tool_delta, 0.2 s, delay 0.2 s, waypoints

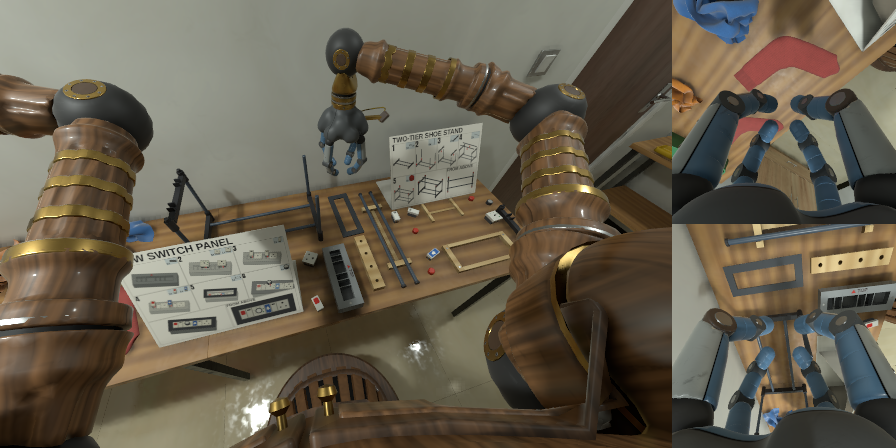R 18 428 568, 0 100 1, -60 0 -80, 43, tips 0 -31 179, 31 0 179, 0 31 179, -31 0 179. L -751 387 237, 0 100 0, 97 0 23, 30, tips 0 25 179, 25 0 179, 0 -25 179, -25 0 179. Base. Head -13 51. Camera 1536, 0 78 62, 100 0 0

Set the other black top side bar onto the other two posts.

R582445516500501501501t500500500i500500500m500500500r500500500 L500499501500500500499t500499499i500500500m500500500r500500500 B500501500 E500500
